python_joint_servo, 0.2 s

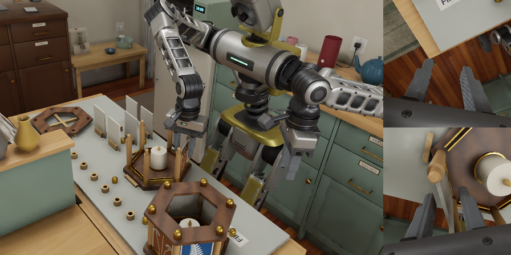R joints 117 -8 -120 81 -55 65 44, 406 84 114, 0 0 -100, 50 -87 0, 32. L joints 143 77 -125 106 -75 103 -13, 366 397 231, 0 -1 -100, -65 -76 0, 38. Torso joints 415. Base. Camera 1009 726 735, -60 -61 -52, -75 66 8
right.servo_j([2.045, -0.133, -2.093, 1.421, -0.959, 1.136, 0.767])
right.gripper.move(0.032)
left.servo_j([2.491, 1.344, -2.176, 1.850, -1.304, 1.802, -0.226])
left.gripper.move(0.038)
torso.move(0.415)
base.move(0.000, 0.000, 0.000)

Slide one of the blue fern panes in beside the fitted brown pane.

right.servo_j([2.055, -0.126, -2.080, 1.423, -0.956, 1.152, 0.745])
